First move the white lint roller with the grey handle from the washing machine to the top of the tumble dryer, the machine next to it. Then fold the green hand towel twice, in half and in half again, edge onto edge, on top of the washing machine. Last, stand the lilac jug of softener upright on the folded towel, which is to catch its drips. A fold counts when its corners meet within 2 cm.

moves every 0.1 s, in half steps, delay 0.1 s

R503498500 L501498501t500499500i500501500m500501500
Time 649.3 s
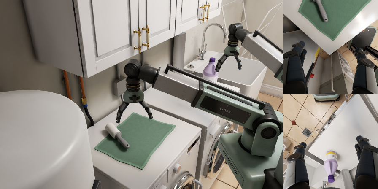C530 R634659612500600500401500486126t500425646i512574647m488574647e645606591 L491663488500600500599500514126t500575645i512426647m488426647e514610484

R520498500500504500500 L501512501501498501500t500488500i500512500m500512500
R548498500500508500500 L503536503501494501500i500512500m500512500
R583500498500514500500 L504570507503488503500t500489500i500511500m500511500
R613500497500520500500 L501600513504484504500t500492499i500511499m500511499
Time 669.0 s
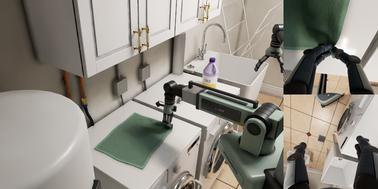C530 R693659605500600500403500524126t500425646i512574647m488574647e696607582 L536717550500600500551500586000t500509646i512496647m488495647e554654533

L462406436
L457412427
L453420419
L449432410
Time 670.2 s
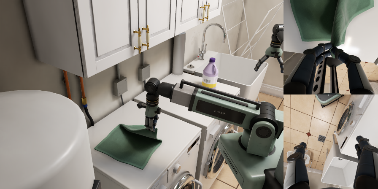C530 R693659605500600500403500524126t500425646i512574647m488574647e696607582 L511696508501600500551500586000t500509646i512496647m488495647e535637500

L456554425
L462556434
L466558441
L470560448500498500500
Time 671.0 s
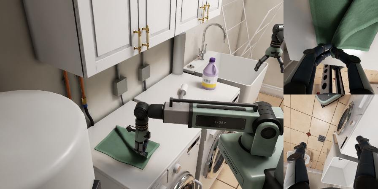C530 R693659605500600500403500524126t500425646i512574647m488574647e696607582 L499716487501600500550499586000t500509646i512496647m488495647e524652483

L483548472
L490534482
L496516490
hold
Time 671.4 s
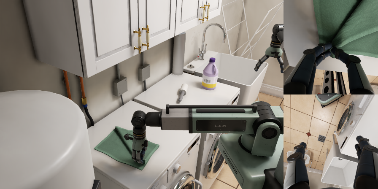C530 R693659605500600500403500524126t500425646i512574647m488574647e696607582 L497724483501600500550500586000t500509646i512496647m488495647e521660479

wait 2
L499496499t500469480i500523486
L499494496t500480487i500513492m500513492
L497494494t500502496i500492498m500493498
L496494493t500518500i500478500m500479500
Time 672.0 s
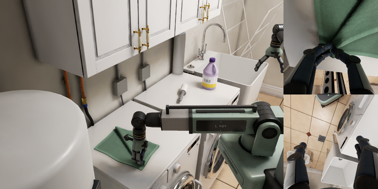C530 R693659605500600500403500524126t500425646i512574647m488574647e696607582 L496724482501600500550500586000t500509646i512495647m488495647e521660479

L496494493t500521501i500475501m500477501
L496494493t500520501i500479501m500480501
L497494494t500509500i500491500m500491500
L497490494t500502500i500498500m500498500
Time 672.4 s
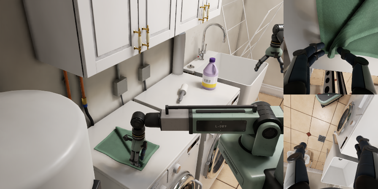C530 R693659605500600500403500524126t500425646i512574647m488574647e696607582 L496723481501600500550500587036t500527645i512474647m488474647e520659478

L497472494i500501500
L497452497500502500500
L496442521500514500500
L493446552500528500500
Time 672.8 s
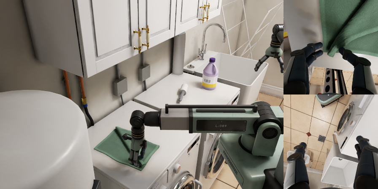C530 R693659605500600500403500524126t500425646i512574647m488574647e696607582 L495718480501600500551500586040t500530645i512472646m488472646e519654477

L492458599500548500500
L492472633500564500500
L496480654500574500500
L500488661500578500500
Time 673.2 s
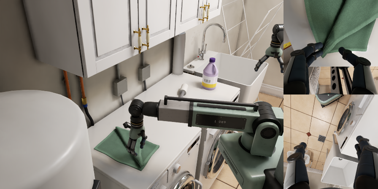C530 R693659605500600500403500524126t500425646i512574647m488574647e696607582 L494712493501600500568500573040t500529645i512472646m488472646e518650488

L506494664501580501500
L512500664501578501500
L516504657501574501500
L520506644500568500500
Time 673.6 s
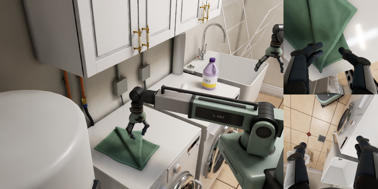C530 R693659605500600500403500524126t500425646i512574647m488574647e696607582 L494711520500600499594500535040t500529645i512472646m488472646e517649510

L519506617500556500500
L516506586501542499500
L510504549503524500500
L506502523
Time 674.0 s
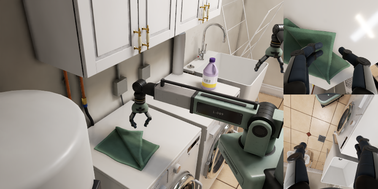C530 R693659605500600500403500524126t500425646i512574647m488574647e696607582 L497712542500600499600500499040t500529645i512472646m488472646e518651530

hold
L501498501500500500500
hold
hold
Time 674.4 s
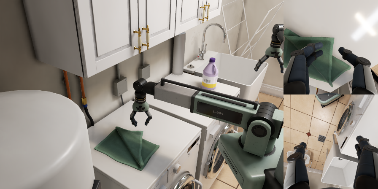C530 R693659605500600500403500524126t500425646i512574647m488574647e696607582 L497713544500600500600500496040t500529645i512472646m488472646e519651530

L500516497500504500500
L497538494500508500500
L497556492500512500500
L497560492500510500500
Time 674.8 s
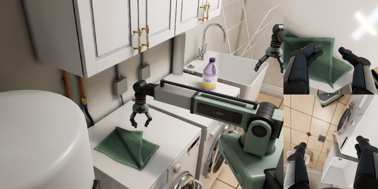C530 R693659605500600500403500524126t500425646i512574647m488574647e696607582 L497718543500600500600500493040t500529645i512472646m488472646e518655530

L500554494
L500544497500504500500
L500528500
hold
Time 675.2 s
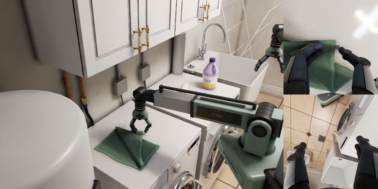C530 R693659605500600500403500524126t500425646i512574647m488574647e696607582 L497725542500600500599500490040t500529645i512472646m488472646e518661530

hold
hold
Lt500495500i500505500m500505500
L497498500
L494498500t500495500
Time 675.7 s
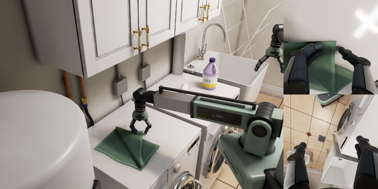C530 R693659605500600500403500524126t500425646i512574647m488574647e696607582 L497726542500600500599500489039t500529645i512472646m488473646e518662530

L494498500t500495500i500504500m500505500
L493500501501498501500t500495500i500504500m500504500
L493500501t500495500i500504500m500504500
L492500500t500495500i500504500m500504500
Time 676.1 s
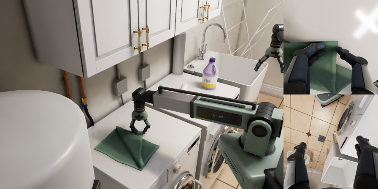C530 R693659605500600500403500524126t500425646i512574647m488574647e696607582 L495726543500600500599500490025t500521645i512479646m488479646e517662530

L492502500t500495500i500504500m500504500
L492502500t500495500m500504500
L493502501t500495500i500503501m500504501
L493502501t500495500i500503501m500503501
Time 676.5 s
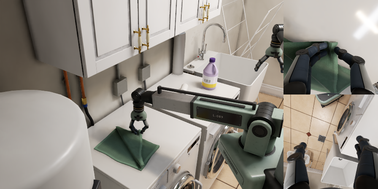C530 R693659605500600500403500524126t500425646i512574647m488574647e696607582 L494727543499600500599501490015t500516645i512484646m488484646e516663530

L493502501t500495500i500503501m500503501
L493502501t500495500i500504500m500504500
L493502501t500495500i500504500m500504500
L493502501t500495500i500503501m500504501
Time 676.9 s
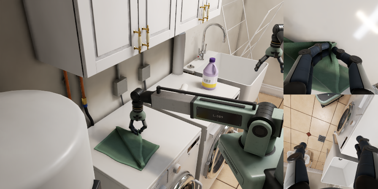C530 R693659605500600500403500524126t500425646i512574647m488574647e696607582 L493727543499600500599501490004t500511646i512489646m488489646e515663530

L493502501t500494500i500503501
Lt500498499i500503500m500504500
Li500505500m500505500
L500504500i500505500m500506500
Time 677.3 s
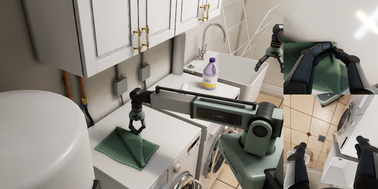C530 R694659605500600500403500524126t500425646i512574647m488574647e696607582 L492726543499600500599501490001t500510647i512491647m488492647e514663530

Li500505500
Li500506500m500500499
L494488497499496499500i500504499m500502499
L484470490500488497500t500485493i500509495m500511495
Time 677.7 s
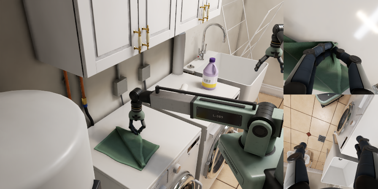C530 R693659605500600500403500524126t500425646i512574647m488574647e696607582 L491726543499600500599501490001t500512647i512495647m488494647e513662530

L466448480500478497500t500474486i500517490m500520491
L453428470500466497500t500466479i500524486m500526486
L441418463499458499500
L429422458500450500500
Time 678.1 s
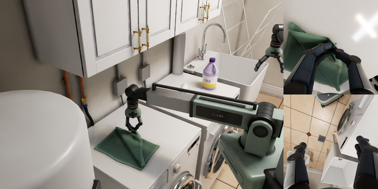C530 R693659605500600500403500524126t500425646i512574647m488574647e696607582 L486718540501600500600499503000t500510646i512496646m488496647e509657528

L419432453500444500500t500469480
L416446451501440501500
L419462451503438506500
L424478452506440511500
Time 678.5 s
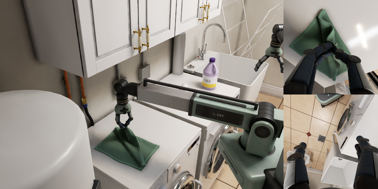C530 R693659605500600500403500524126t500425646i512574647m488574647e696607582 L471707531500600501592500539000t500509646i512496646m488496647e494646520

L428494456510442516500
L432506458513442521500i500522487
L436518459514444525500
L438528458514446528500
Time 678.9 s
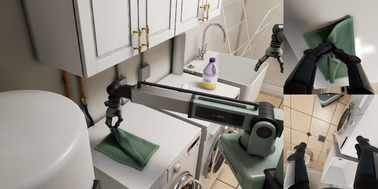C530 R693659605500600500403500524126t500425646i512574647m488574647e696607582 L460707525491599505576504564000t500509646i512497646m488495647e490646514

L438538461513452527500
L439546462511460523500
L446550466509470517500
L452552469506480511500
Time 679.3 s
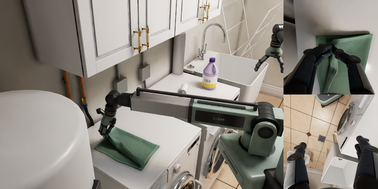C530 R693659605500600500403500524126t500425646i512574647m488574647e696607582 L449713518475597507556508583000t500509646i512497646m488495647e489652507

L460552475504488507500
L465548479
L476538484
L486522492
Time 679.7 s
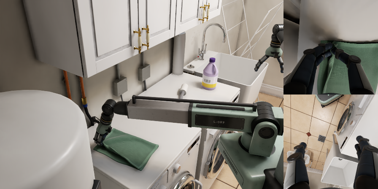C530 R693659605500600500403500524126t500425646i512574647m488574647e696607582 L442722514471595508549508587000t500509646i512497646m488495647e485661503

hold
L500500500
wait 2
L499496499t500474483i500518489m500520488
L499494496t500493494i500500497m500502496
L497492494t500516500i500478501m500480500
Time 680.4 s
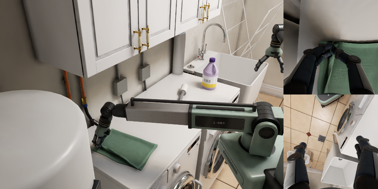C530 R693659605500600500403500524126t500425646i512574647m488574647e696607582 L441724513471595508549508587000t500509645i512497646m488495647e483663502

L499492493t500525500i500476501m500473500
L496494493t500528501i500470500m500470500
L496494493t500516500i500483500m500483500
L496494493t500505500i500492500m500494500
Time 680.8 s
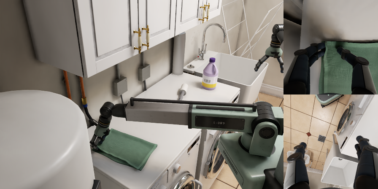C530 R693659605500600500403500524126t500425646i512574647m488574647e696607582 L440723512471595508549508587038t500530645i512475647m488473647e482662501

L499488493
L499470493
L501450490500502500500
L518442482496516499500
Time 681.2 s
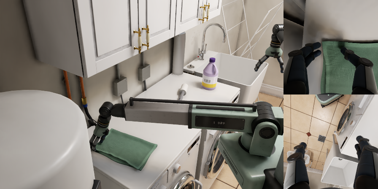C530 R693659605500600500403500524126t500425646i512574647m488574647e696607582 L439722511471595508549508587051t500535645i512467647m488467646e482661500

L545446469490534499500
L578458456484558496500
L600470445480574494500
L616480438479586493500
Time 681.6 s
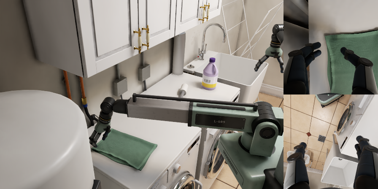C530 R693659605500600500403500524126t500425646i512574647m488574647e696607582 L445713506473596508562511577051t500535645i512467647m488467646e486654496

L622486438479590493500
L623490439479590493500
L623494442480590492500
L623498442480590492500
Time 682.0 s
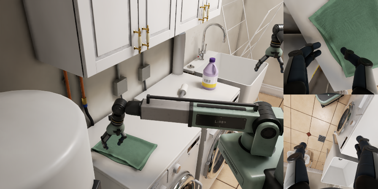C530 R693659605500600500403500524126t500425646i512574647m488574647e696607582 L465711496480598508592515536051t500535645i512467647m488467646e502650487

L623500442482592490500
L619504446483588492500
L609506450486582492500
L590506460487566493500
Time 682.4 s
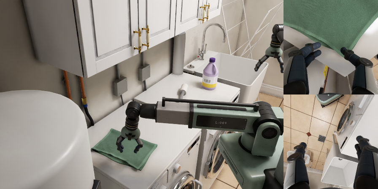C530 R693659605500600500403500524126t500425646i512574647m488574647e696607582 L485711486488599506598512484050t500535645i512467647m488467646e517650479

L569504473492552494500
L541502484
L520500491497514497500
hold
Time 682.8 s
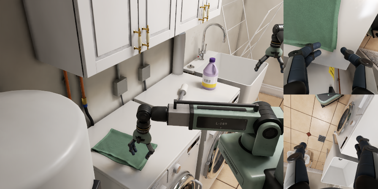C530 R693659605500600500403500524126t500425646i512574647m488574647e696607582 L498712481493600504588508453050t500535645i512467647m488467646e528651476

hold
hold
L497518500
L494540497
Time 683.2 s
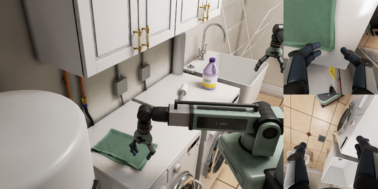C530 R693659605500600500403500524126t500425646i512574647m488574647e696607582 L499712480494600503587507451050t500535645i512467647m488467646e528651475

L492558494
L492562494
L496554496
L499546499
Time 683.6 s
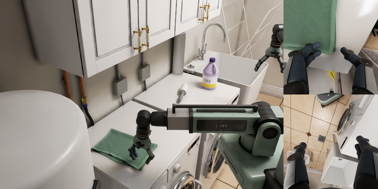C530 R693659605500600500403500524126t500425646i512574647m488574647e696607582 L498720479494600503587507451050t500535645i512467647m488467646e526657475

L500528500
hold
hold
hold
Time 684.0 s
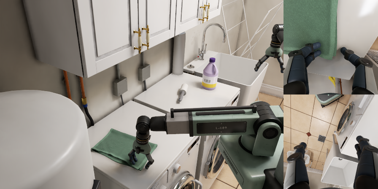C530 R693659605500600500403500524126t500425646i512574647m488574647e696607582 L497726479494600503587507451050t500535645i512467647m488467646e526662475

Lt500495500i500505500m500505500
L497500503503498500500
L494500503i500505500
L493500504t500495500i500505500m500505500
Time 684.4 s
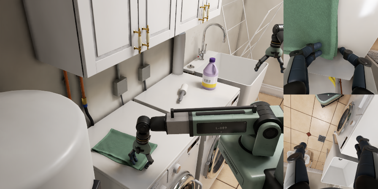C530 R693659605500600500403500524126t500425646i512574647m488574647e696607582 L497726479494600504587507452044t500531645i512470647m488470646e526662475

L493500504t500495500i500505500m500505500
L494500506501500501500t500495500i500505500m500505500
L494500506500500503500t500495500i500505500m500505500
L494502503t500495500i500505500m500504500
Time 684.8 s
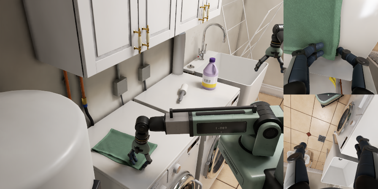C530 R693659605500600500403500524126t500425646i512574647m488574647e696607582 L496726480493600505587508452033t500526645i512475646m488475646e525662475

L494502503500500503500t500495500i500505500m500504500
L494500503503500503500t500495500i500505500m500504500
L494500506503500503500t500495500i500504500m500504500
L493502504501500504500t500495500i500504500m500504500
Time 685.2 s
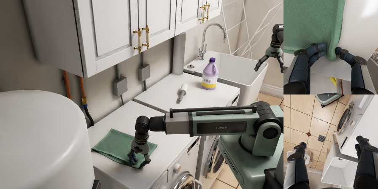C530 R693659605500600500403500524126t500425646i512574647m488574647e696607582 L495726481491599505587510452023t500520645i512480646m488480646e525662475

L493502504501500504500t500495500i500504500m500504500
L494502503503500506500t500495500i500504500m500503501
L496502504503500506500t500495500i500504501m500503501
L494500503504500507500t500495500i500504501m500503501
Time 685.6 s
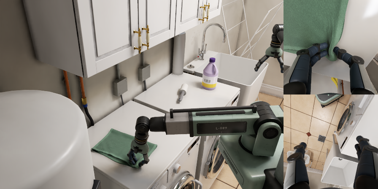C530 R694659605500600500403500524126t500425646i512574647m488574647e696607582 L494726481489599507587513452013t500515646i512485646m488484646e525662475

L493502504504500507500t500495500i500504500m500504500
L493502504504500507500t500495500i500505500m500505500
L494502506503500506500t500494500i500505500m500505500
Lt500494499i500505500m500505500
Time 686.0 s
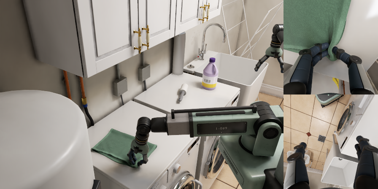C530 R694659605500600500403500524126t500425646i512574647m488574647e696607582 L493726482485598509586518453006t500512646i512488647m488488647e526662474

Lt500499499i500506500m500506500
Li500507499m500507499
Li500508499m500507499
Lt500497499i500503499m500503499
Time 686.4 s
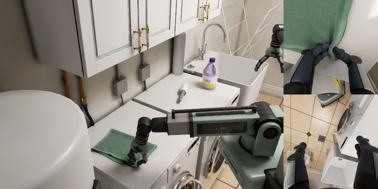C530 R694659605500600500403500524126t500425646i512574647m488574647e696607582 L492726482483598510586519453005t500513647i512491648m488490648e527662474

L500496500t500485494i500511495m500511495
L497484503t500474486i500520489m500519490
L493470504t500467479i500526485m500526485
L489456506t500469480m500525486
L487450507m500524487
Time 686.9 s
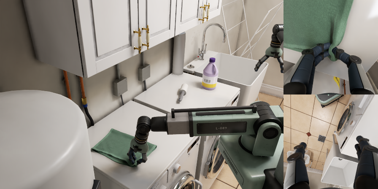C530 R693659605500600500403500524126t500425646i512574647m488574647e696607582 L491723482484598510586519453000t500510645i512493646m488493646e526660474

L490460504i500524487
hold
hold
hold
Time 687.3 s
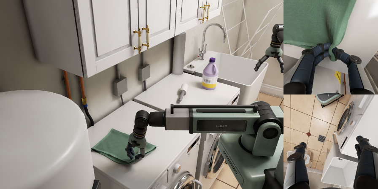C530 R693659605500600500403500524126t500425646i512574647m488574647e696607582 L490718483484598509586519453000t500510645i512493646m488493646e525656475

L501498501
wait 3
L486478509494500492500
L470458516489500483500
L446436526486502477500
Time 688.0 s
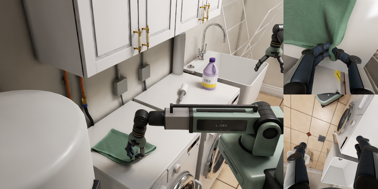C530 R693659605500600500403500524126t500425646i512574647m488574647e696607582 L489716484486599508586516453000t500510645i512493646m488493646e524655475

L435428531487500476500
L422428538490500482500
L415436540
L410452543499500501500
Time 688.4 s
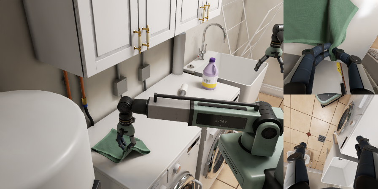C530 R693659605500600500403500524126t500425646i512574647m488574647e696607582 L478705489498600501588502452000t500510645i512493646m488493646e506646483

L407468545501500513500
L408494544504500524500
L412514543507500533500
L421534540509500534500
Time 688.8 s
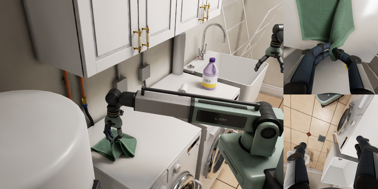C530 R693659605500600500403500524126t500425646i512574647m488574647e696607582 L462701496491600502587509452000t500510645i512493646m488493646e493641489

L429544537509500531500
L439550530506500525500
L448552524504500518500
L456552521
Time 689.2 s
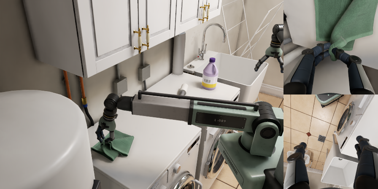C530 R693659605500600500403500524126t500425646i512574647m488574647e696607582 L450708502475597506584525452000t500510645i512493646m488493646e490648493

L463554517
L470550516500500503500
L475544511
L483528509
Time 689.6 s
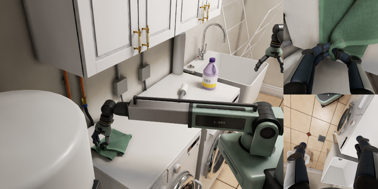C530 R693659605500600500403500524126t500425646i512574647m488574647e696607582 L443718505472596506584528453000t500509645i512493646m488493646e486656495

hold
hold
hold
hold
hold
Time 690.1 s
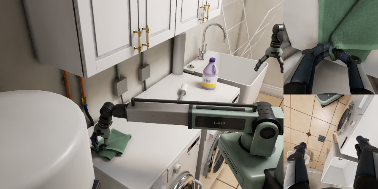C530 R693659605500600500403500524126t500425646i512574647m488574647e696607582 L442720505471596506583528452000t500509645i512493646m488493646e484660496

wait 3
L500496503t500474484i500520489m500520489
L497494503t500491494i500504496m500504496
L496494504t500512500i500486500m500486500
L494494506t500519500i500480500m500480500
L494494506t500522501i500478501m500479501
L494492506t500514501i500486501m500486501
